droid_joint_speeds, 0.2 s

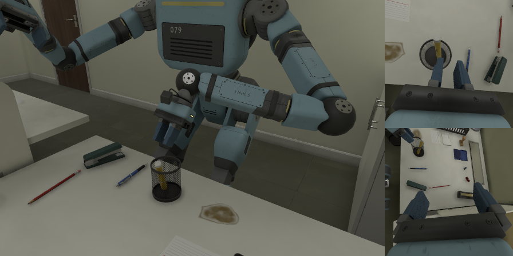R joints 60 31 -31 95 -96 84 -56, 670 -175 406, 26 73 -64, 90 5 43, 94. L joints 43 43 -60 123 27 -83 68, 547 191 150, 61 -7 -79, 1 -100 10, 25. Torso joints 269. Camera 1038 608 486, -75 -50 -43, -55 83 0

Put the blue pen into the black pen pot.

[0.00, 0.00, 0.00, 0.00, 0.00, 0.00, 0.00, 0.00, 0.02, -0.42, -0.25, 0.08, -0.33, -0.51, 0.26, 0.72, -0.001]
